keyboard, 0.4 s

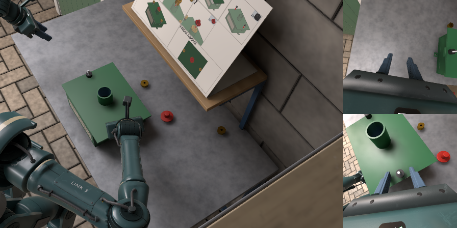R -99 1067 631, -16 78 60, 96 0 26, 50. L -402 1020 979, 47 85 26, 49 0 -87, 40. Base. Camera 1173, 5 84 53, 100 -6 0

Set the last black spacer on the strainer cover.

R> d1 r18 s3 k1 l1
